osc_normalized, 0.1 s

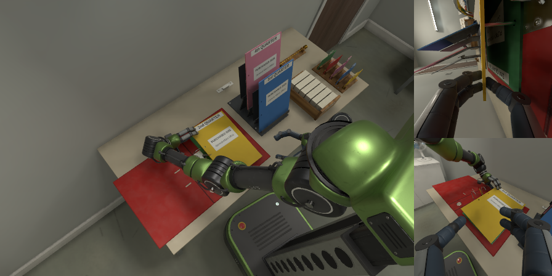R 288 13 979, 53 73 -43, 84 -52 14, 59, tips 0 -39 145, 12 37 147, -12 37 146. L 572 238 840, 8 -98 -18, 18 19 -97, 0, tips 0 9 144, 12 -7 146, -12 -5 145. Base. Camera 56 538 1922, 38 -28 -88, -50 -86 5

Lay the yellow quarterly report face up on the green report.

[0.000, 0.000, 0.000, 0.000, 0.000, 0.000, 0.05, 0.000, 0.000, 0.000, 0.000, 0.000, 0.000, 0.000, 0.000, 0.000, -0.001, 0.000, -0.020, 0.054, 0.023, 0.011, 1.00, 0.000, -0.007, -0.004, 0.000, 0.000, 0.000, 0.000, 0.000, 0.000, 0.000, 0.000, 0.000]
